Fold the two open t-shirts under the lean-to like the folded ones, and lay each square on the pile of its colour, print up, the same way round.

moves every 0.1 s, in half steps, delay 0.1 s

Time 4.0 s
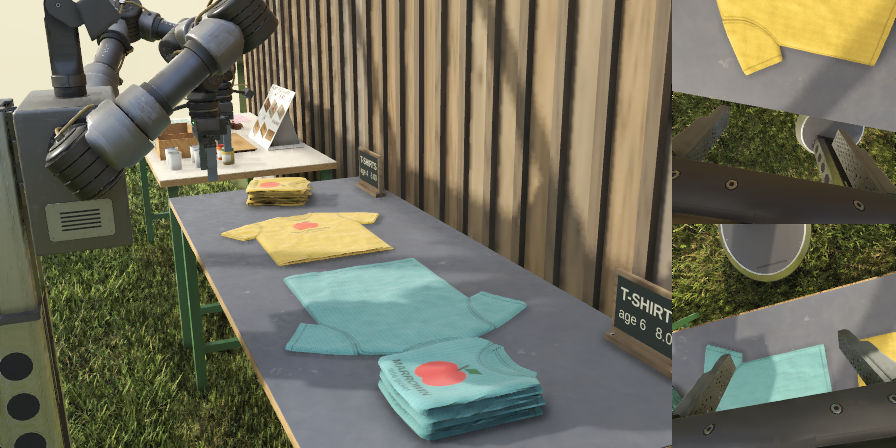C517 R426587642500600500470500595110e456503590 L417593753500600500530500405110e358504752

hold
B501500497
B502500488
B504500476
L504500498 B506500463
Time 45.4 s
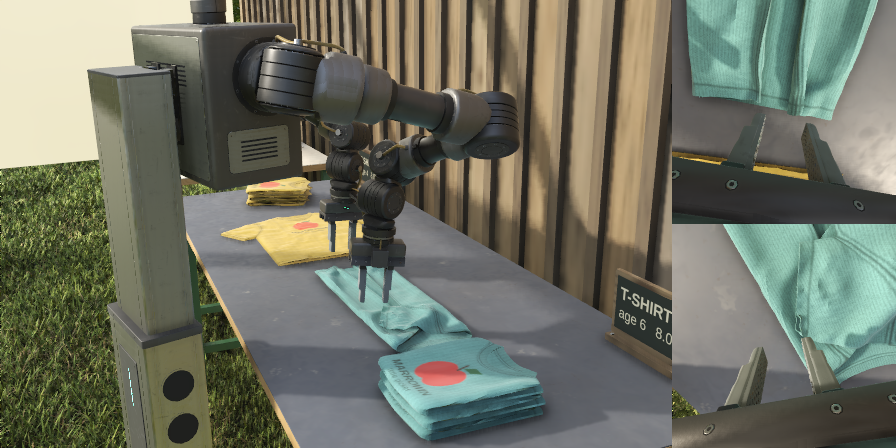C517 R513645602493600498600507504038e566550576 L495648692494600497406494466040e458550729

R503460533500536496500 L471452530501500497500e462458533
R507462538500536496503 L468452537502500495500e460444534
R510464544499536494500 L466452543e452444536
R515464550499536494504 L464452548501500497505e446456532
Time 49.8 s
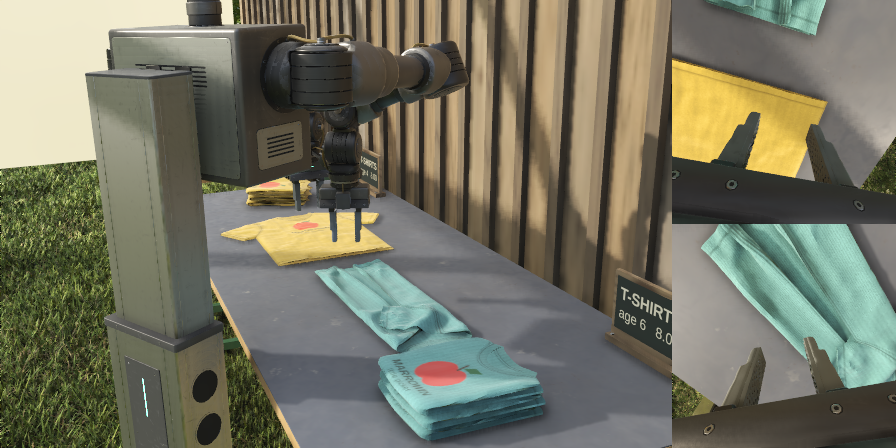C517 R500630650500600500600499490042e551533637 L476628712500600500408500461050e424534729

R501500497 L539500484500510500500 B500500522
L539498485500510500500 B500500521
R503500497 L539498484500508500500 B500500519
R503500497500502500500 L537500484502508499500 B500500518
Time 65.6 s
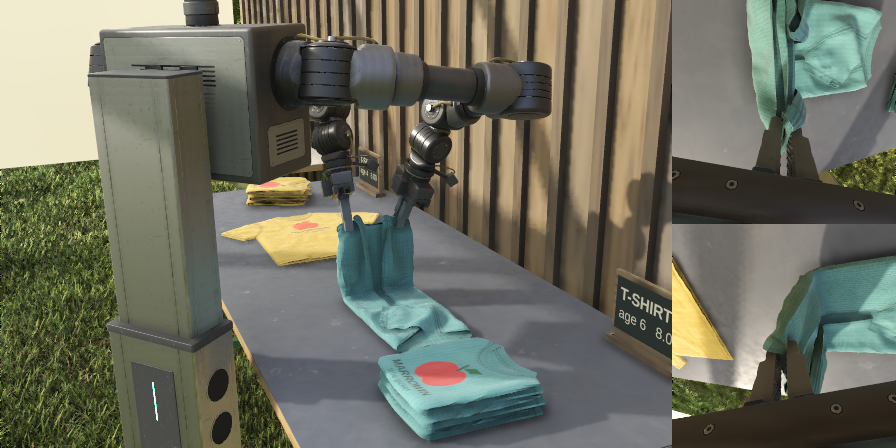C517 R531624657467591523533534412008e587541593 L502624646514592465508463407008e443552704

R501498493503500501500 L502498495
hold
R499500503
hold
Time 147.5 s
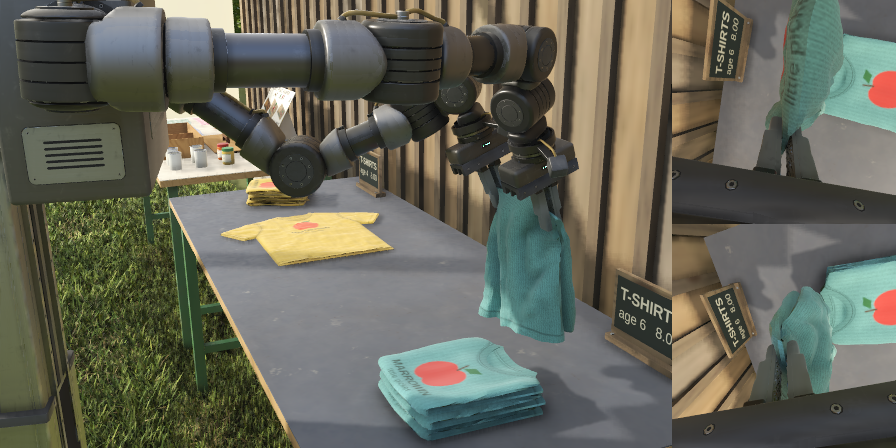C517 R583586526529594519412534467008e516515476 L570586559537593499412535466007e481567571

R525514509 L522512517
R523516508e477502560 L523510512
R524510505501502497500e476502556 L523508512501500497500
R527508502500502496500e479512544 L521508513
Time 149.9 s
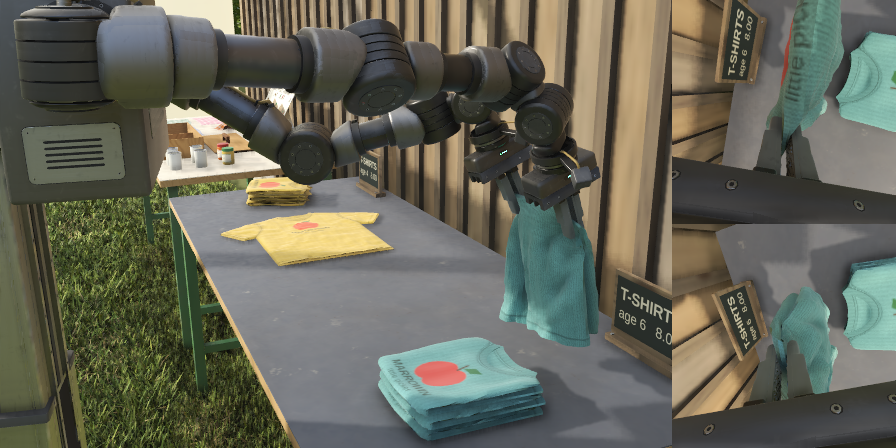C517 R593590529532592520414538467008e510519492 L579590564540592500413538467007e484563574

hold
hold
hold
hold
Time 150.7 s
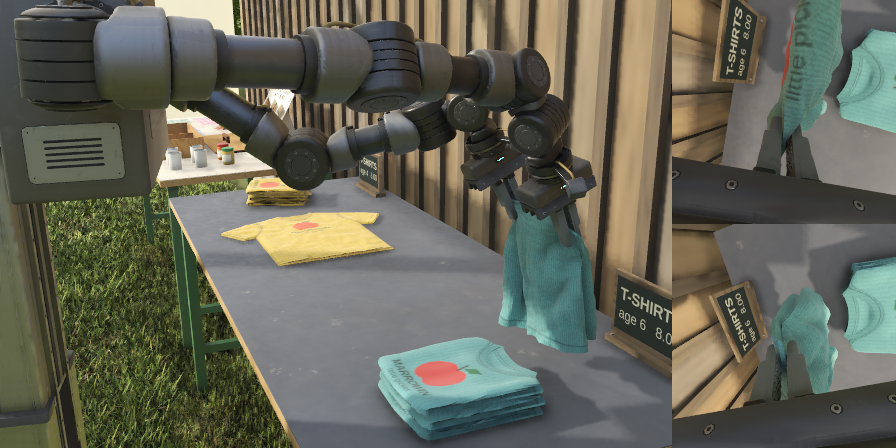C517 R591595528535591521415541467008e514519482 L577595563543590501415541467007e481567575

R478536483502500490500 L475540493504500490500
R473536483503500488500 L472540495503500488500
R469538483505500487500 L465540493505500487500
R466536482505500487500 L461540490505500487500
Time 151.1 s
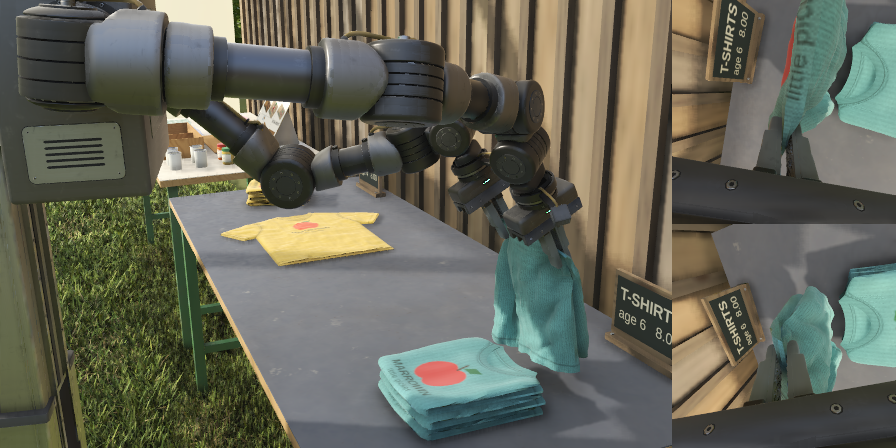C517 R586603525542588524418548468008e518523465 L572603562550587504418549469007e473576579

R463538479505500487500 L458540488505500487500
R459538476505502487500 L455540486503500488500
R457538475505502487500 L453540485503500488500
R458536477505500485500 L453540485505498487500
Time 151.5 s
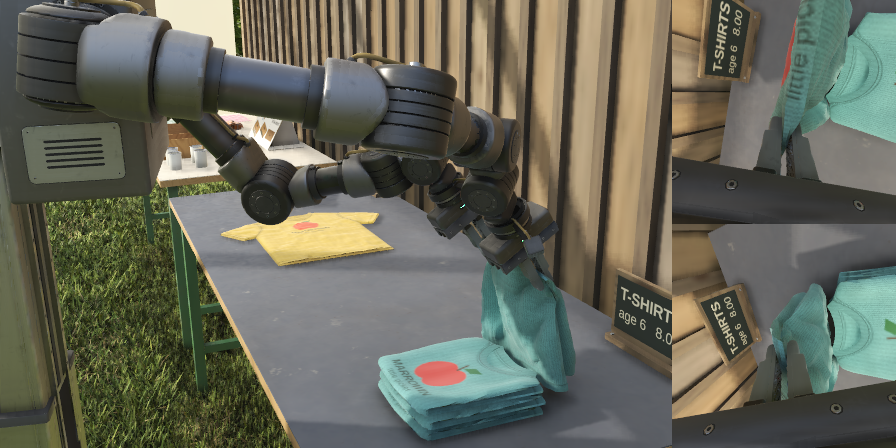C517 R579610523548583527422555470008e518528454 L565610559557582506422556470007e466583584

R456538478505500485500 L453540485505498487500e461524547
R458538477503502486500 L453540485505500487500
R459540476503502486500 L453542485505500487500
R458540477505502485500e485534461 L453544485505500487500
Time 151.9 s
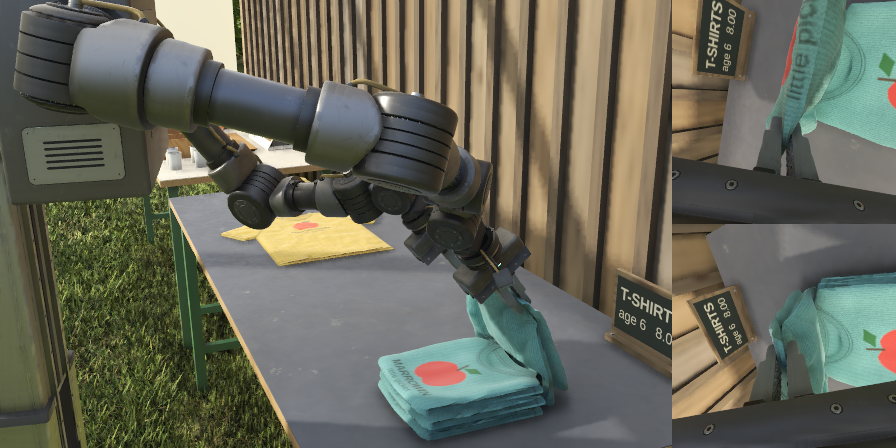C517 R569618519556578529427563472008e516535444 L556618555564576510428564472007e458587593

R458542477506502484500e484534463 L453546485505500487500
R458542477505500485500e484534468 L453548485505500487500
R457546475505500485500e482538473 L452548484505500487500
R459542476505502485500e482536479 L453546485505500487500
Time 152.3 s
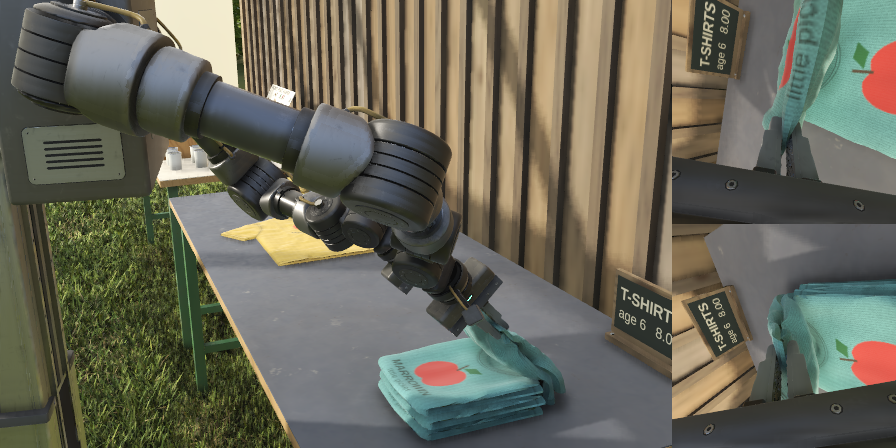C517 R559629515564570533435571475008e512544436 L546628551572568512435572475007e458585603

R459540476505502485500e483536485 L453544485505500487500
R461536480506502482500e480540489 L455542486505498487500
R464532481505502485500e475546487 L460536487505498487500
R465530480503502488500e470550485 L460534489504500490500
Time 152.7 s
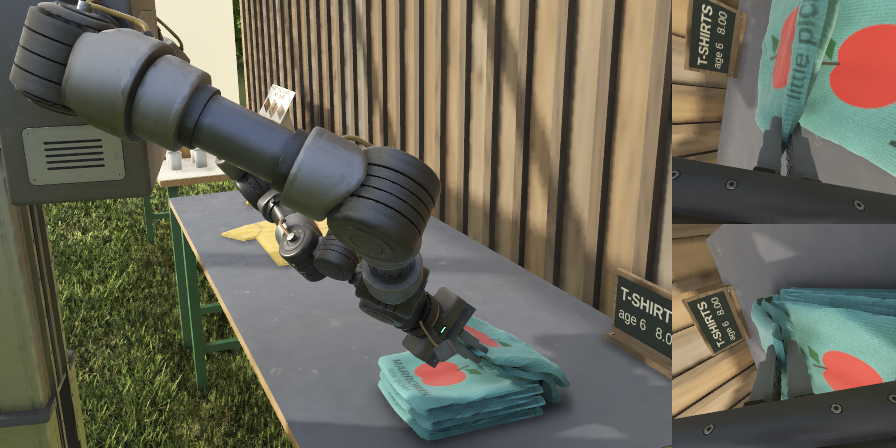C517 R551637512570562535442578478008e508552434 L537636548578561515443579477007e462583602

R469526478503502488500e470548485 L463530490505500491500
R470526480503502488500e467550488 L463528490505500491500
R473522483502502490500e467548488 L467524490505500491500
R473520483502502490500e463548490 L470522491502498490500
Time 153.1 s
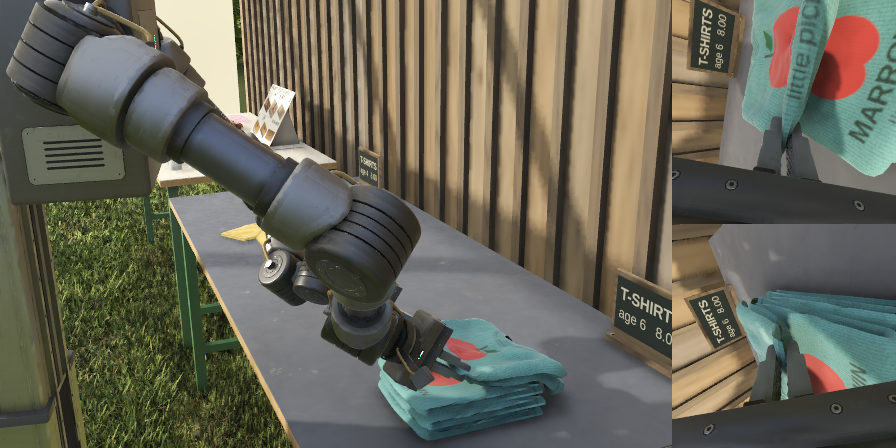C517 R545642510574557537447582480008e504560432 L531641546581556516447583480007e463583598

R482514484502502490500e471536493 L475518493501498493500
Re483520496
R501500493 L494504501502500499500
L497502503
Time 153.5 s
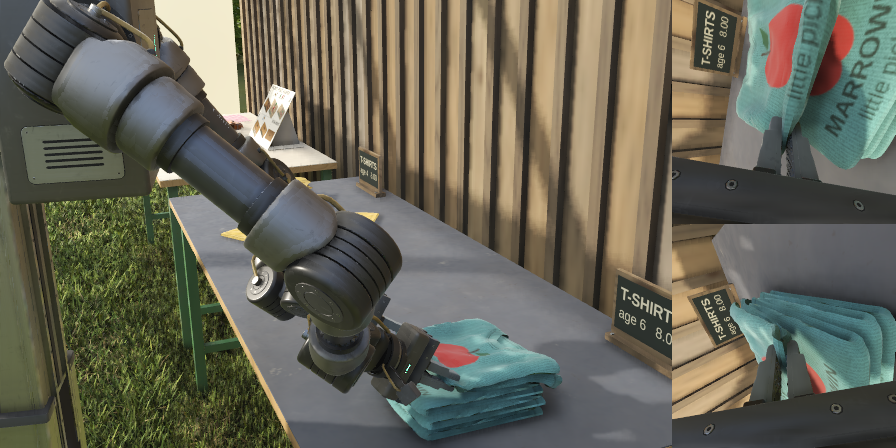C517 R541644508576553538450585481008e498567431 L528644545584552517451585481007e462584593

hold
hold
hold
hold
hold
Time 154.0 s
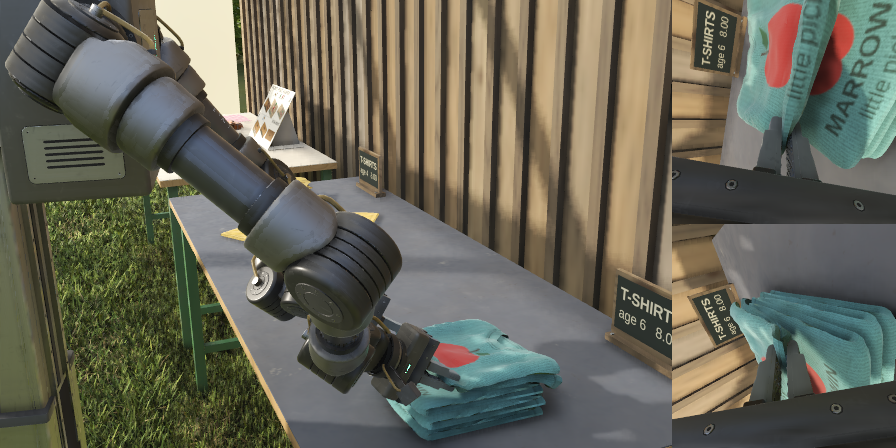C517 R541644508576553538450585481008e498567431 L528644545584552517451585481007e462584593

R501500493 L496502502
R492504486499504498500e487516490 L490506496502500499500
R481508480500506496500e474530485 L480512489501502497500
R477510477500506496500e468534485 L474512485502504495500
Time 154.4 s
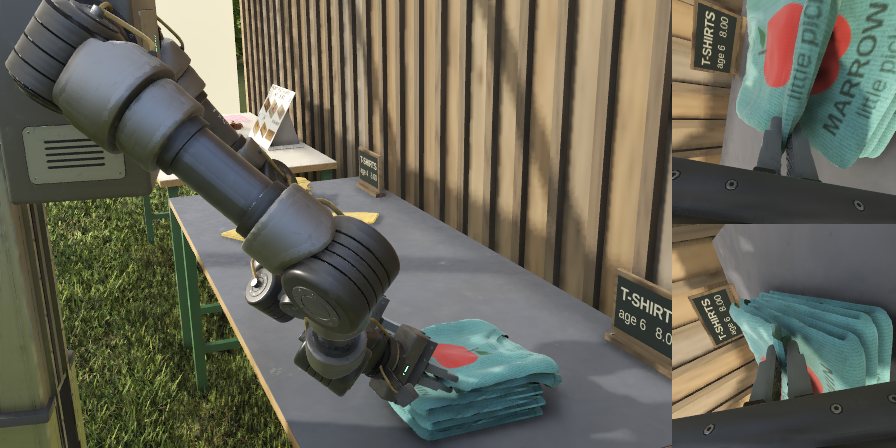C517 R539646507577552537451585482008e496570430 L526645544584552516451585482007e462585592

R480508478500506496500e469528489 L475510487502504495500
R481506482500504496500e473524492 L478508490
R482508484500504496500e475524491 L480510493501500497500
R485508485498502496500e476522490 L481510495501500497500
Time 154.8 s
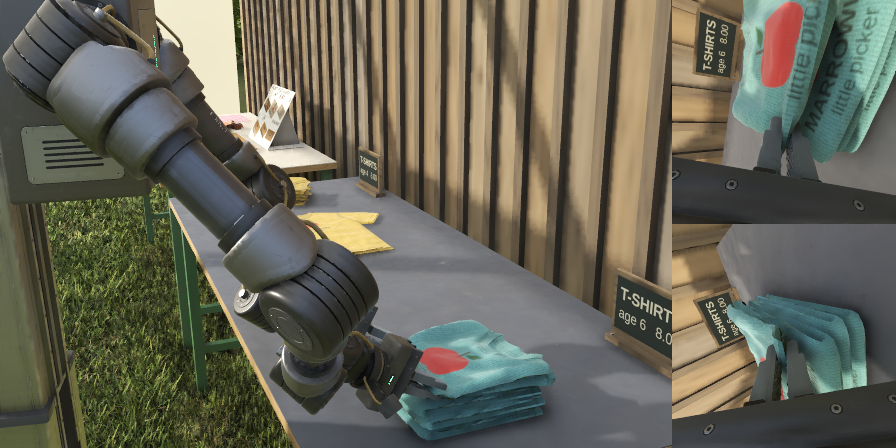C517 R535646505579549537453587484008e492573428 L523646541586549515453587483007e460586589

R487510486498502496500e476520490 L482508494501500497500
R490508487e477518492 L485506495501498497500e482514484
R490508487499502498500e479516492 L485504495501498497500e479516485
L488504498
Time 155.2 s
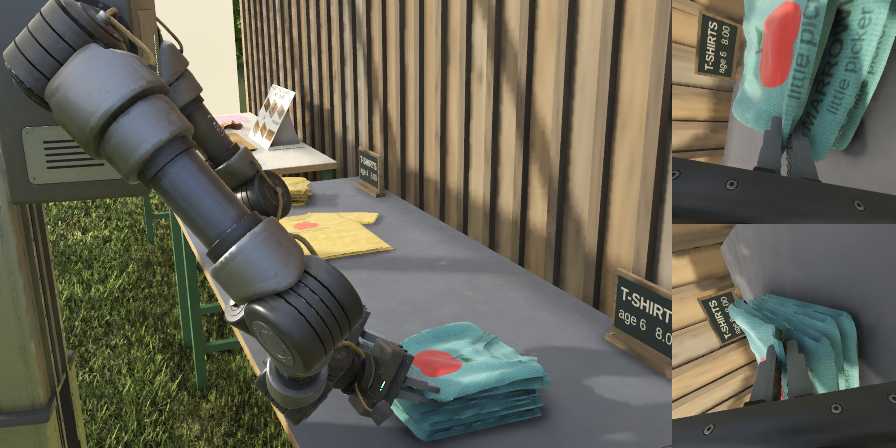C517 R532647503580547537456588484008e487578427 L520648540587547516455588484007e457589585

hold
R501506493
hold
hold
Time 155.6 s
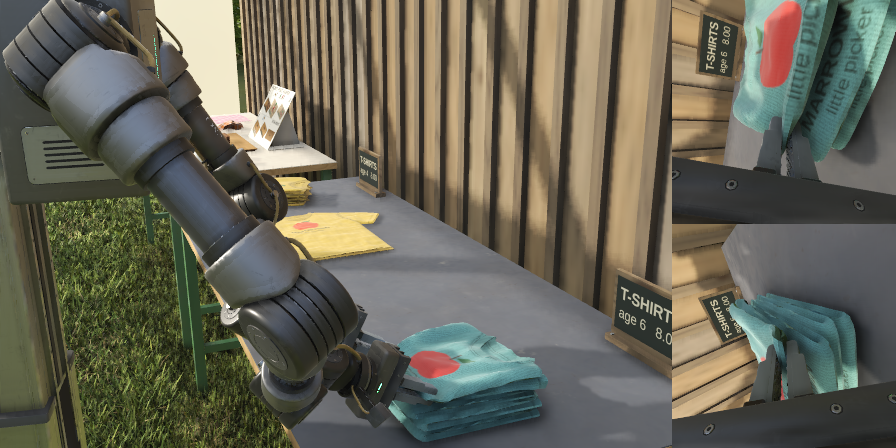C517 R532647503581546537456589484008e486578427 L519648540587547516456588484007e457589585

L496502502
R501502493 L494500501
R501498493499500503500 L492496501500498500500
R499496492 L491494499500496500500e485510489
R499496492498500501500 L488496497e475516491
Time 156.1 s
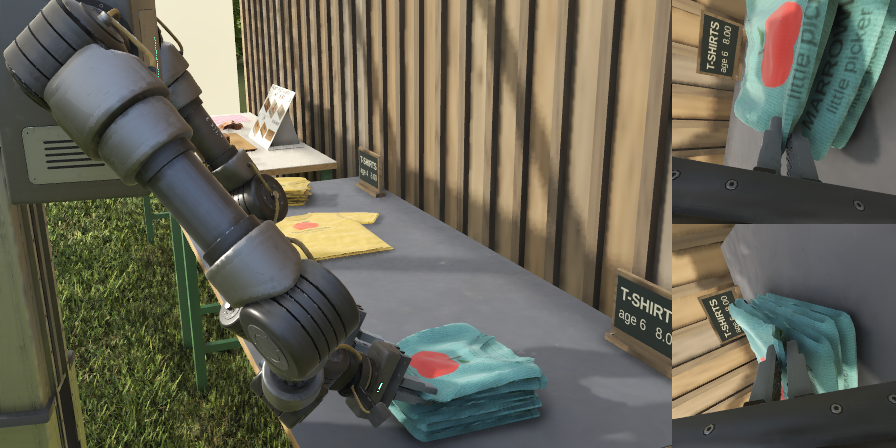C517 R532647503580547538456588484008e486578426 L519647540587546516456588483007e457589585

R496496491 L486498497e469520494
R493498490 L488498497e468520496
R492498491 L488500498e468518496
R492500491 L488502498e470516495
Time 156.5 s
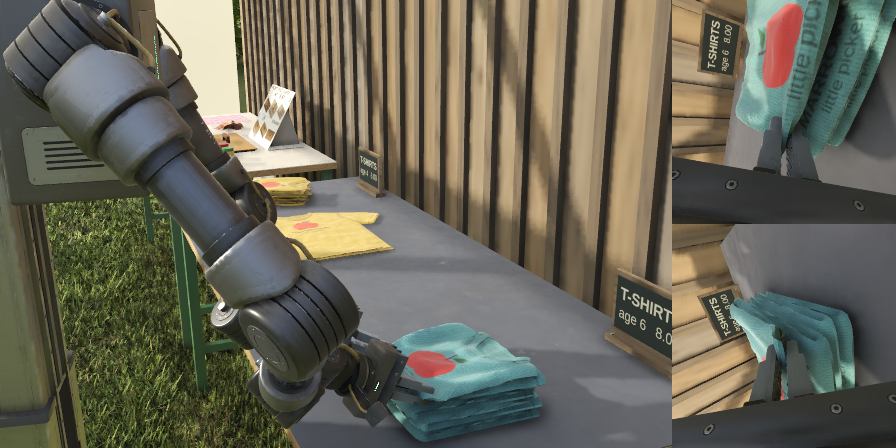C517 R530646503580547538456588484008e486578425 L517646539587547517456588483007e450594583

R492500492 L489502500e477510497
L491502499e486506497
hold
hold
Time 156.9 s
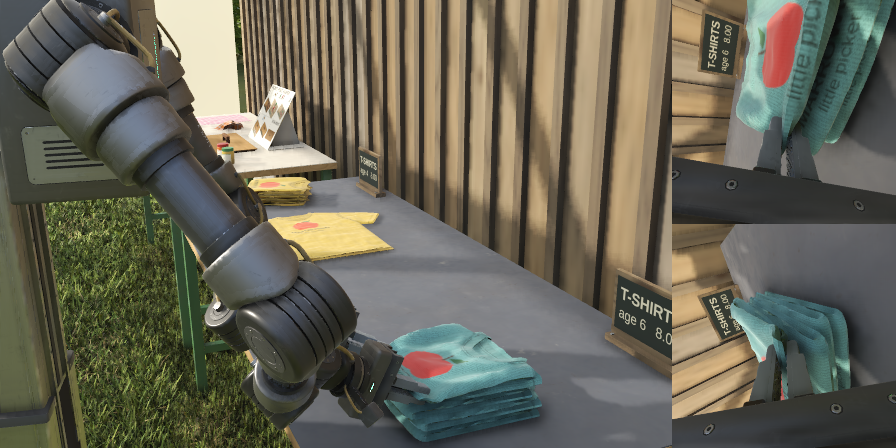C517 R529646502580547538456588484008e486578425 L516646538587546517456588483007e447595583

hold
hold
hold
R503496497500502500510 L499496503500500500511
R505492496500502500522 L502492504500500500523e494502502
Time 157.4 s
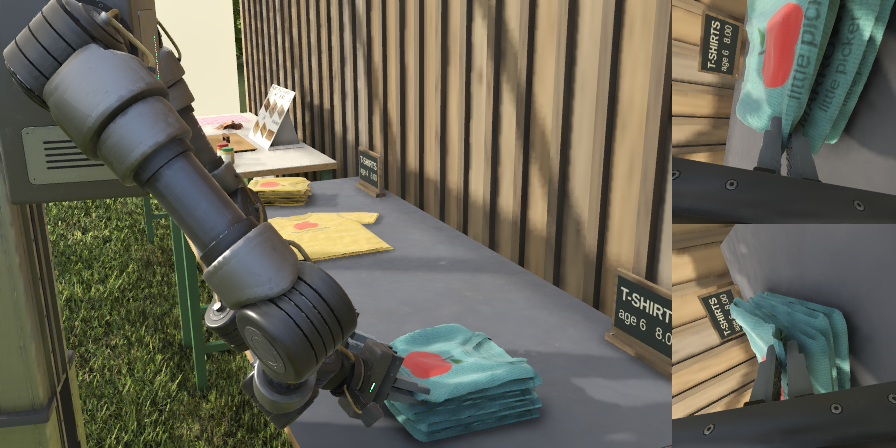C517 R529646502580547538456588484011e486578425 L516646538587546517456588483007e447595583

R507490497 L502490504e493504503
R505496496496500502508 L503492501500500500520e492504501
R503496497 L502492499e491506499
R498496494498502501500 L497496497e483508496
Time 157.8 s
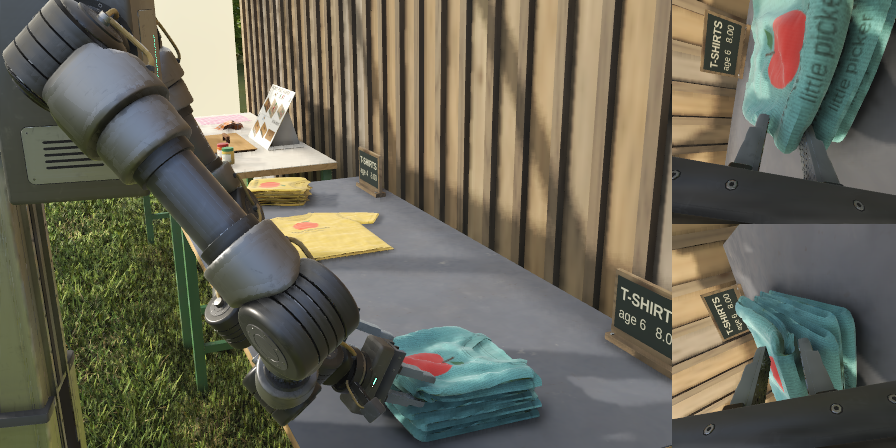C517 R530644502580547538456588483032e486577424 L516644539587546517456588483032e446595584

R488496492 L483498492e467516490
R476498490 L474498489e450520484
R464498487 L464498487e438524481
R458498483e471516484 L459496485500500500500e434522478
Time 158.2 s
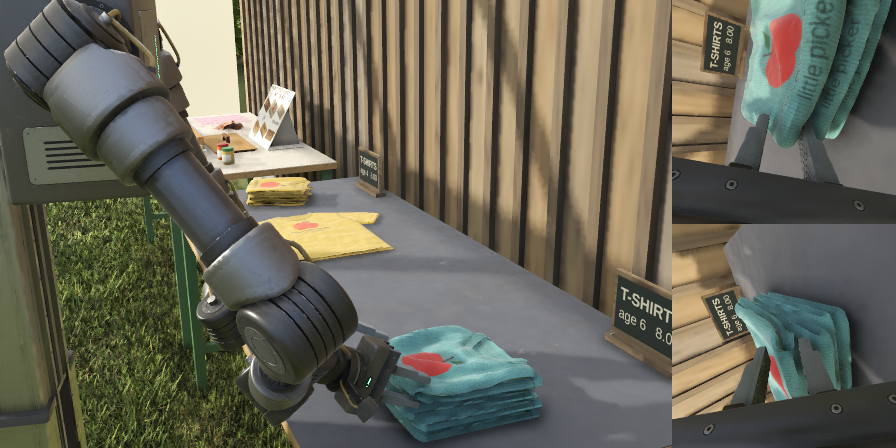C517 R526644500580547537456588483032e485578423 L512644537587546517456588483032e436599581

R461498484e465520478 L461496486e441518479
R469494487e472514481 L469494487e451512482
R475486493500500504500e490502482 L476488490498500505500e462510488
R482476494496500510500 L482478493496500510500e467508490
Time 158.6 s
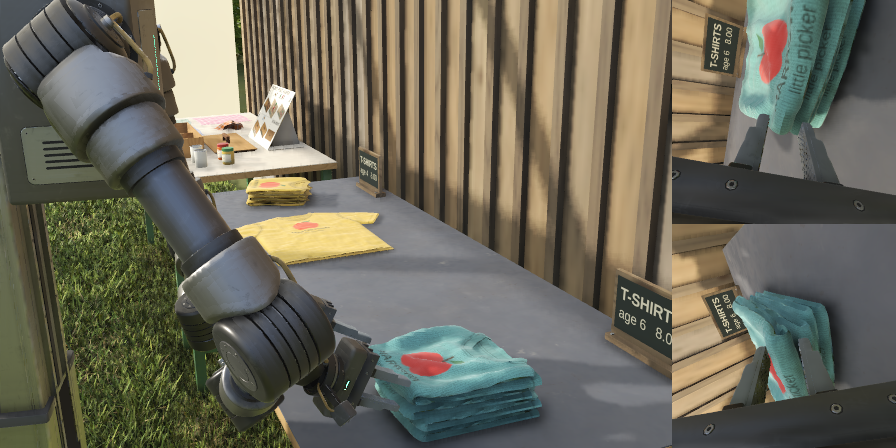C517 R519643498580547537456588483032e480581420 L505643535587547517456588483032e428602579

R490464496495500513500 L487464495495500513500e464506487
R490454498495500513500 L488454497495500513500e456506478
R492450497495500513500 L492450497495500513500e455506467
R493452499495500515500 L492454497495500513500e460504458
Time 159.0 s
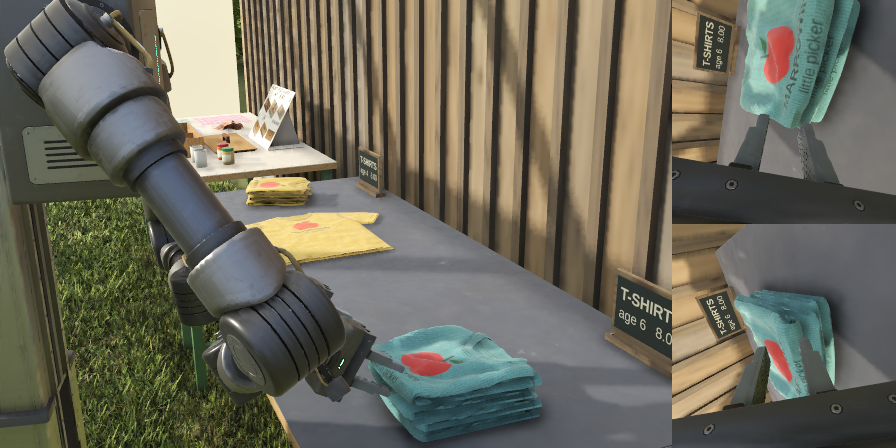C517 R516635497575556535448583480032e482577416 L503635534582556515447583480032e420603576

R497460499494500518500 L497460499494498516500e468500451
R503470501493500520500 L503468501494498518500e476494443
R508478503493500518500 L508476503494500518500e484492446
R508484503494500516500 L506486504497500512500e490494461
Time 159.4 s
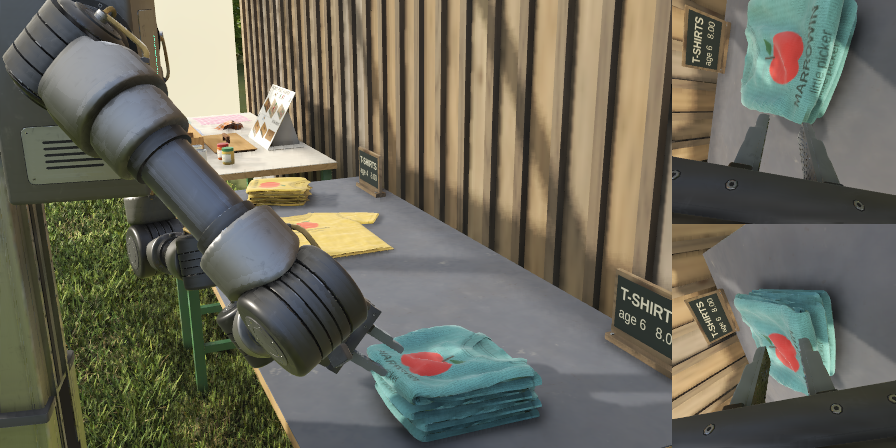C517 R516627497567567532437574477032e490567411 L503627534573567513437574476032e412603564

R507486506495498515500 L503494503498500505500e495498478
R506488499496500510500
R504492494
hold
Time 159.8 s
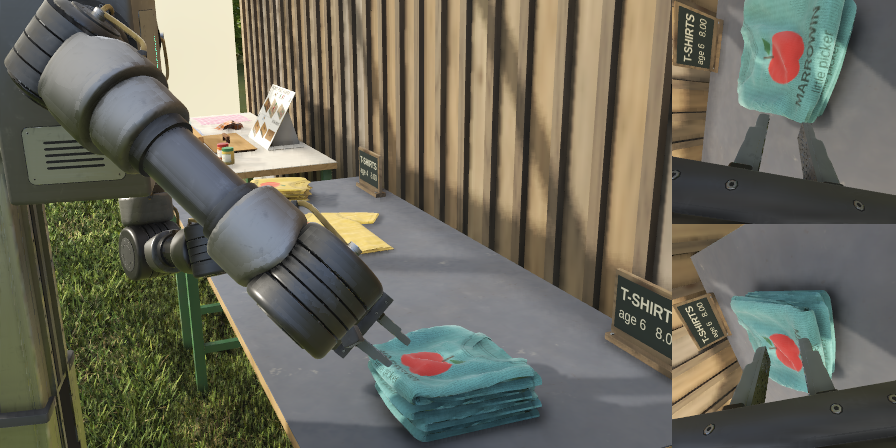C517 R518625497562573530432569475032e491562407 L503626534572569512435572476032e412603561

hold
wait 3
L499498498
hold
hold
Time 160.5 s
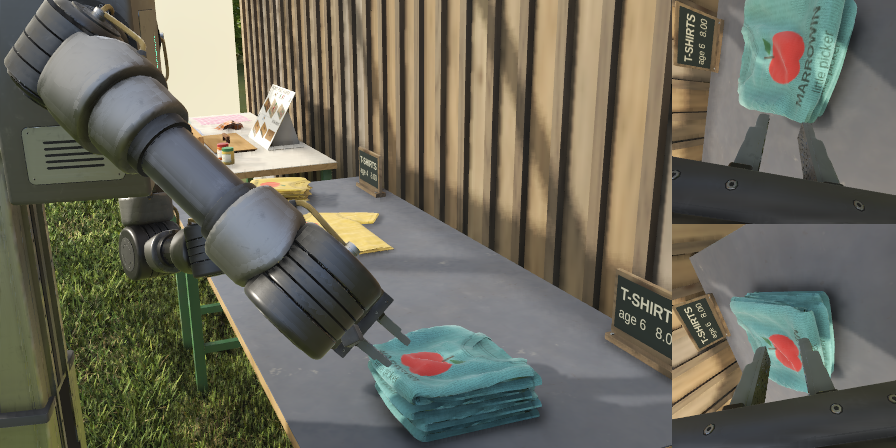C517 R518625497562573530432568475032e491562407 L503626534572569512435572476032e412603561

hold
R523498512501498502506 L529502512500500500503e515500505
R544496521500498504512 L557506521499500498505e531500511
R558496523498500505500 L571508529501498497500e536498513
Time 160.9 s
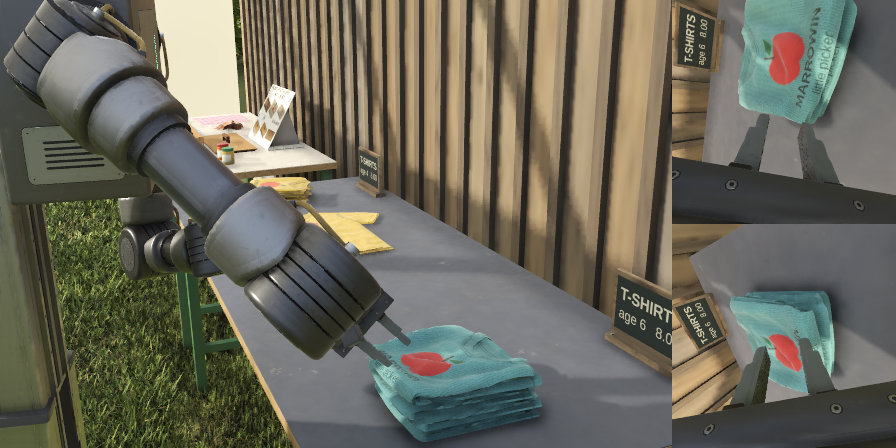C517 R521624498561573531432568474032e492562408 L506626535572568512436572476037e415603562

R555498522496500506514 L568508528501500497503e533498512
R552498521498498505500 L563504525501500497500e535498516
R547498519499498507505 L553502523500500500500
R543500519495498513500 L545502518496500510500
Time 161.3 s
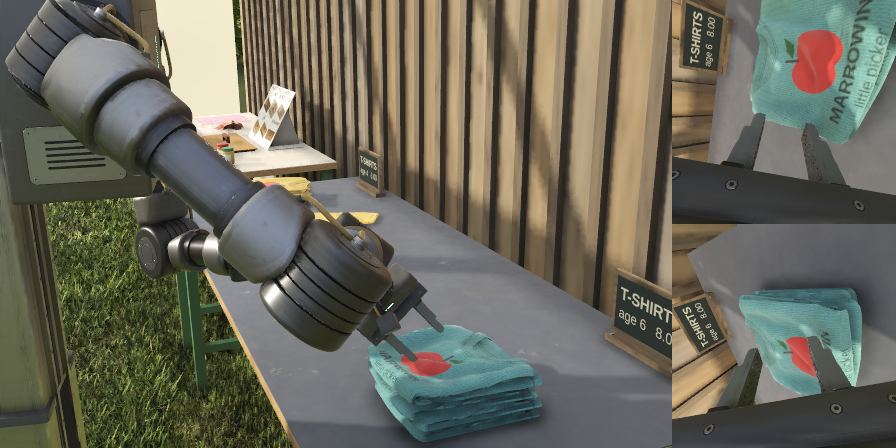C517 R532624503558576530429565473055e495562414 L520628541573567513437574476040e422602564

R541502520492500523505 L542504517490500524500e566486511
R540504518490500528500 L539504516487500531500e580482518
R539504516489500531505 L538504519487500531500e580478525
R536504517488498529500 L533504516487500531500e571478513
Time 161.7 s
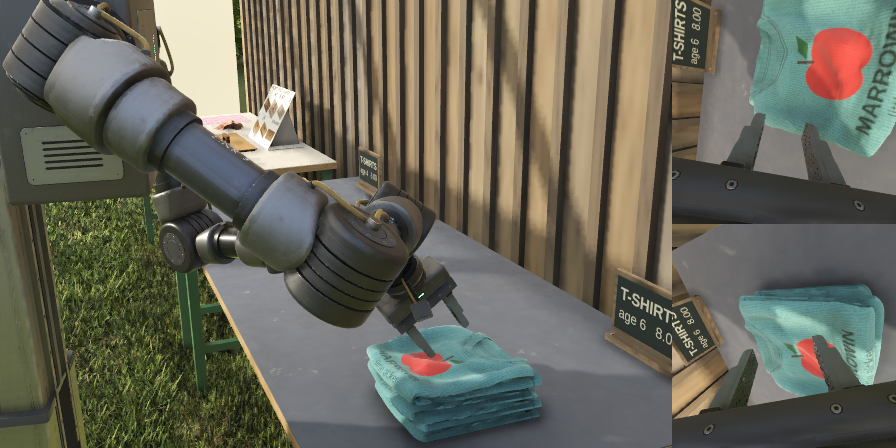C517 R540624506545585527420552470065e502559426 L529629544561579509426561471040e436599567

R533502516488498529505 L530502515488500533503e563476506
R530502515488500529500 L527500512488500533500e559472497
R530500515490500528505 L525498513487500531500e557470491
R529502518490500528500 L523498512487502531500
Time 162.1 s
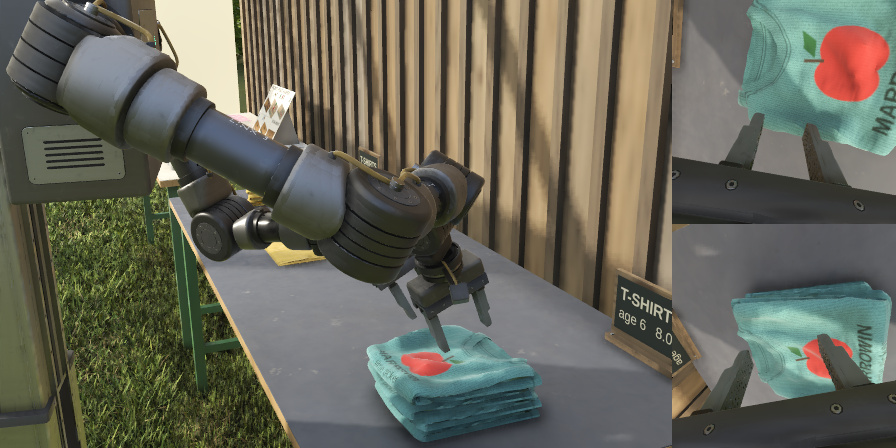C517 R547625510526594520411532466075e509553440 L535629547542591502414540467043e449593567

R529502516488498529505 L518496512487502531500
R527500517488498529500 L515492509487500531500
R523500514491500525500 L508492509489500531500
R512498508494502518500 L504494505493500518500
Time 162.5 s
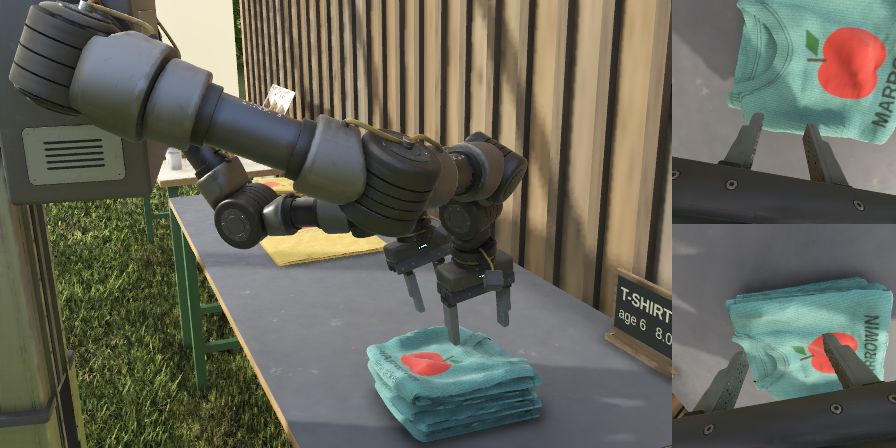C517 R552625513508599514408513464080e513546455 L538628549523597494408519465043e458588565

R504498500 L501498502497500508500
hold
hold
hold
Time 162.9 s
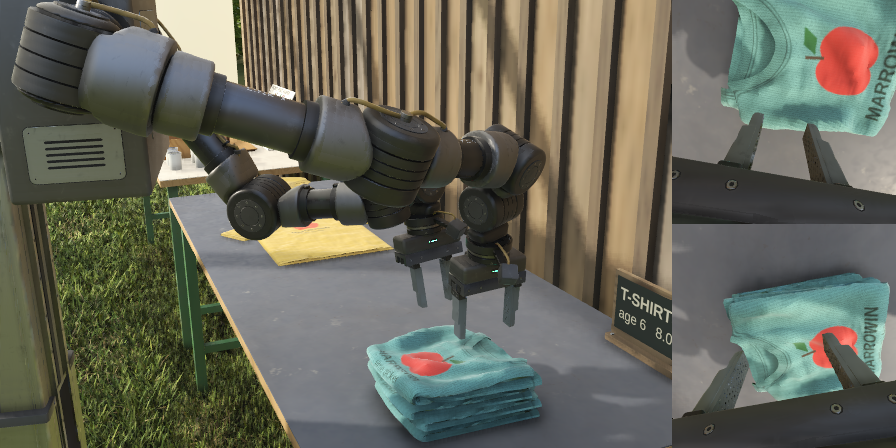C517 R554625514501599512407505464080e513542464 L539628549514599491407510465043e462585565

hold
hold
hold
L498500501
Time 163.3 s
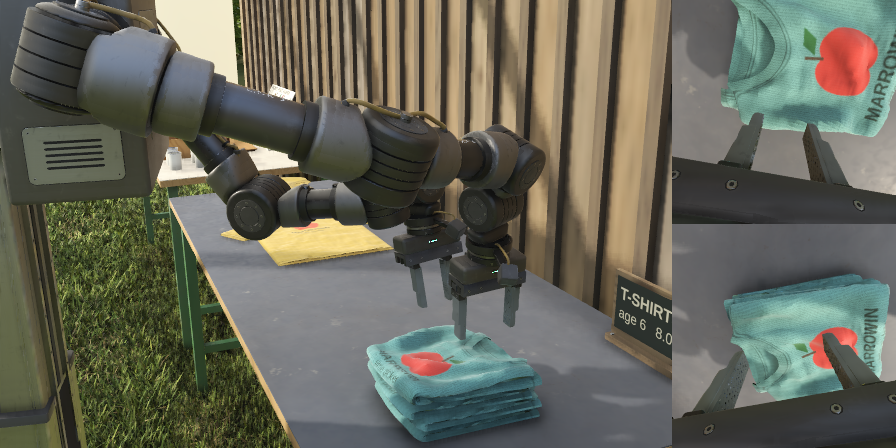C517 R554625514501599512407505464080e513542464 L539628550514599491407510465043e462585565

hold
hold
hold
R504520498501500502500 L505506507502500504507
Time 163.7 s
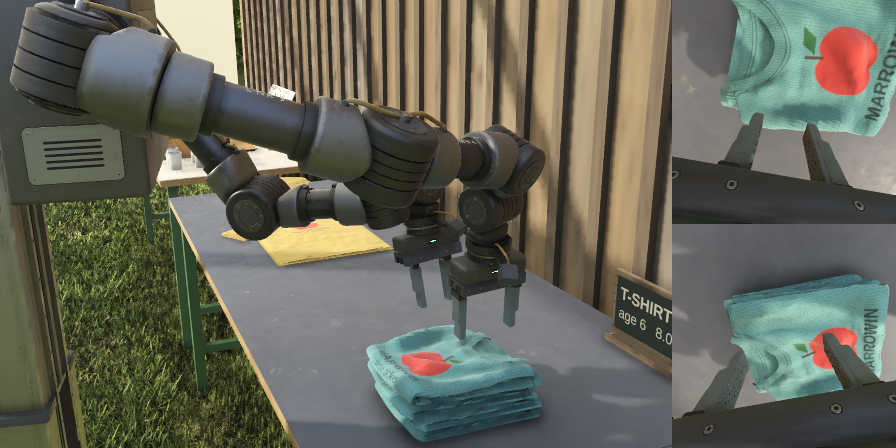C517 R554625514501599512407505464080e513542464 L539628550514599491407510465043e462585565

R508538499503500503500 L507510510504500509500
R506532499 L505508507
R504512500 Le497502503
L500502500
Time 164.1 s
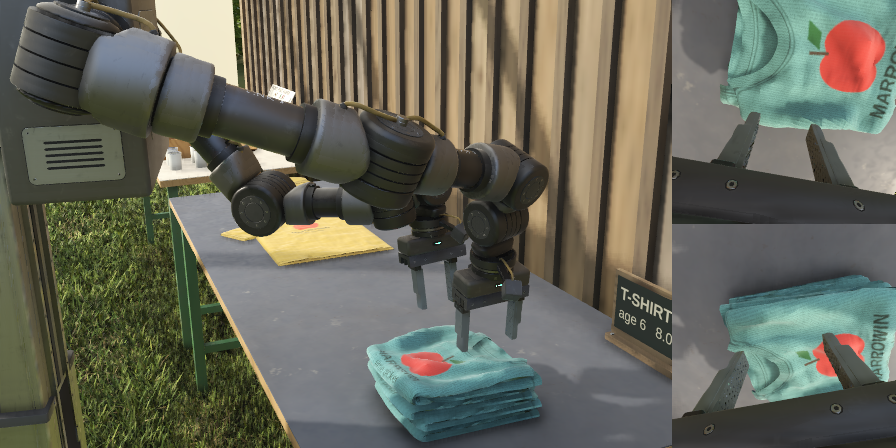C517 R556630514499599513407504465080e512544467 L540629551510599492407506465050e464583565

L498500501500498500503e487510505
R500510500 L503508501501498502500e492506501
R506530498502500504500 L506524504502500504500
R506530499 L508526503502500504500
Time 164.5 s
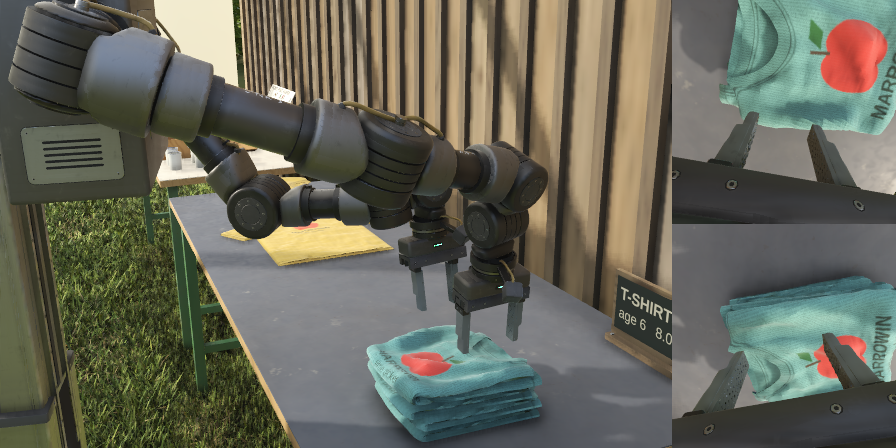C517 R556633513498599514407503464080e511544470 L540632551508599493407505464053e462584565

R504514500 Le497502499
hold
Le490508507
R500502500 L499504498500500500503
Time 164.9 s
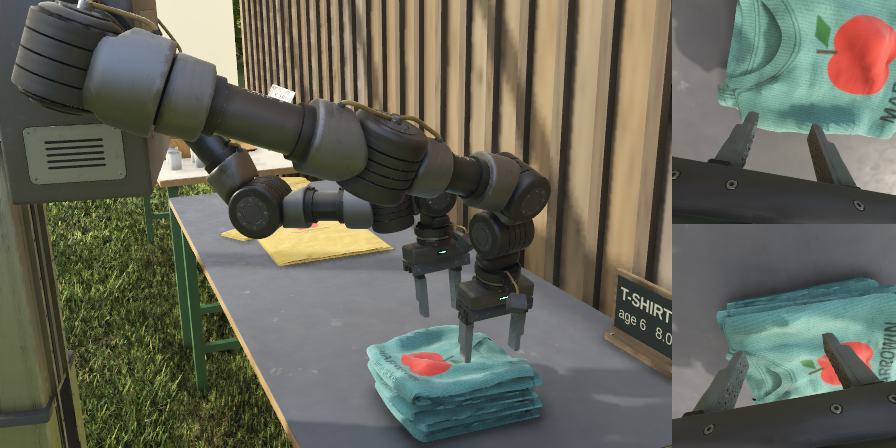C517 R556635513498599514407503464080e511544473 L541633551508600494407505464053e462585565

R502512499501500502500 L501516502501500502500
R503518503503500501500 L505524502
R504520505503500501500e489498540 L505526502501500502500
R502522499502500504500e485502541 L504530500502500504504
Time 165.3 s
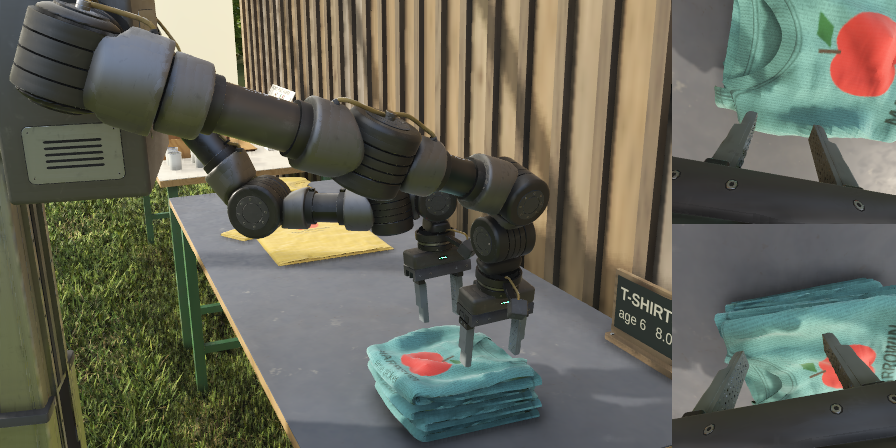C517 R557638514497599516406503465080e509544479 L542637552506600494407504464056e462584564

R503522497502498504500e481510538 L504534498502500506500
R501526497502498504500 L503536501502500506500
R501530497 L503532501e508494503
R499528498 L502528499
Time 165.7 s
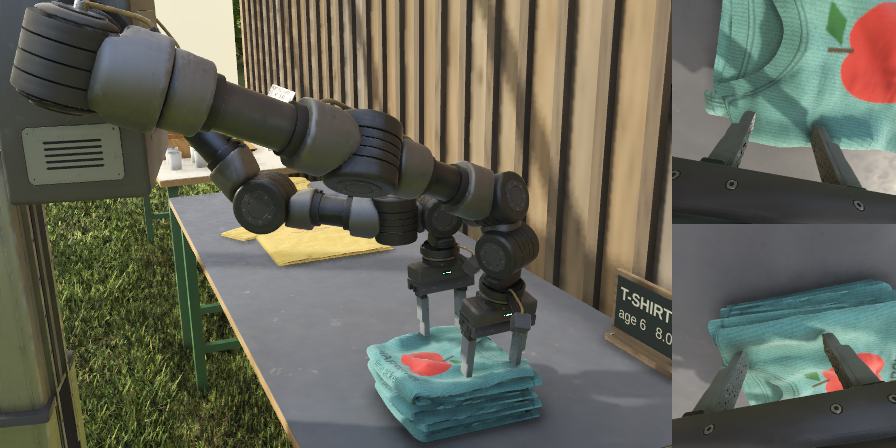C517 R557642513495599516407501464080e506546484 L542644552503600496407501464060e465582563

R498524501 L500522500
R498516501500500500500 L501514497
R498508501e501502493 L507506495
R498504505e507494491 L511502491
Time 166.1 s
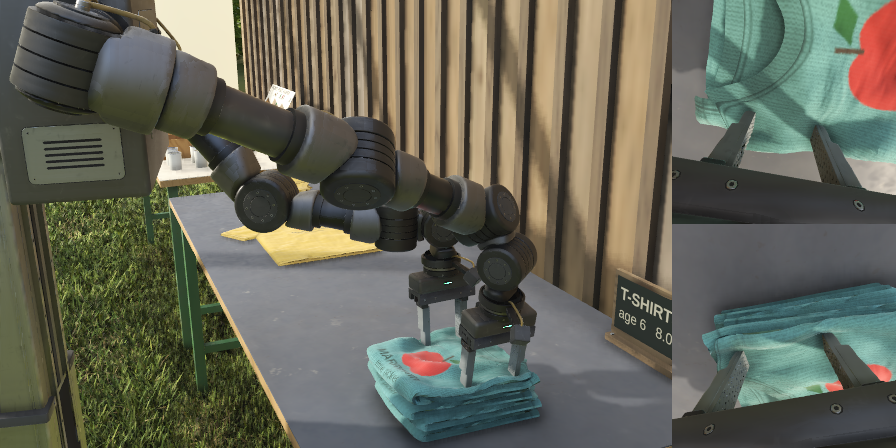C517 R557646513494598516407501464080e505549484 L543647551503600496407501464060e466581563

R497504508e508492492 L514502487
R497504508e503496497 L516502487e515486500
R498502510 L513502490e514488503
R497500508 L508502494e510492502
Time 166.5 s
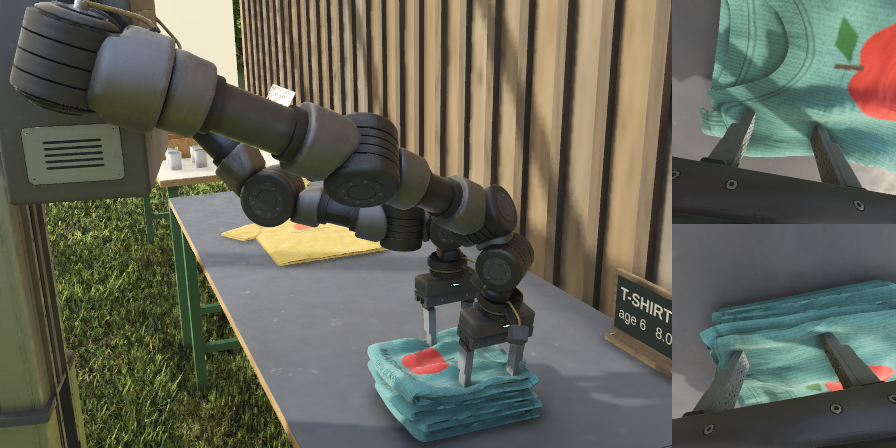C517 R556647514495599516407501464080e506548483 L546647549503600496407501464060e468579563

R496498506 L505498496
R499494503 L502494499
R500488500 L500488500
R498478496 L496480500
